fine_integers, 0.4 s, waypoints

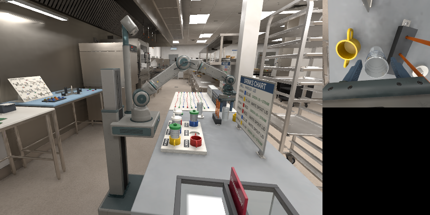R 682 117 83, -1 0 -100, -96 -29 0, 70. Base. Camera 340 -1120 422, -11 96 -26, 99 12 0
68199,11735,8261,25270,-18646,-90,7045,0,0,0

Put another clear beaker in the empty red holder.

68196,11780,8120,25275,-18658,-71,4845,0,0,-1
